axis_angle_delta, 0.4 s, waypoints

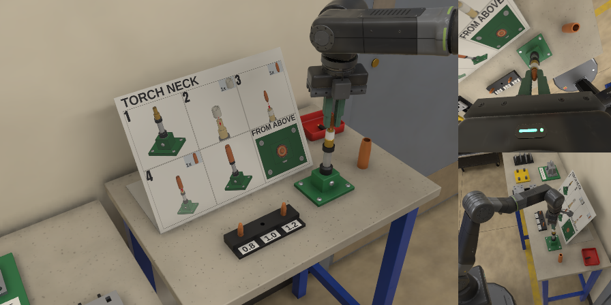R 656 86 1010, 0 0 -100, -62 -78 0, 10. Camera 157 820 1574, 60 -53 -60, -68 -73 -3

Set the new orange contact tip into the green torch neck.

position: 0.1 0.1 -0.1; rotation: 0.00 0.01 -1.00 47.5; gripper: 0.0
